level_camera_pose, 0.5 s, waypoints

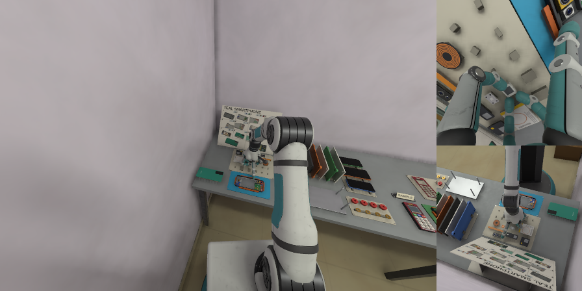R 214 770 628, 0 100 0, -97 0 26, 24, tips 0 -20 132, 110 -35 132, 12 16 132, -11 16 133, -110 -36 132. Base. Camera 780, 0 69 73, 100 0 0
R554693407500600500403500526024t500500500i500500500m500500500r500500500l500500500 B500500500

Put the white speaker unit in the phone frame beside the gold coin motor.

R554691407500600500403500526008t500502499i498500502m499499499r501499499l502501502 B499500500
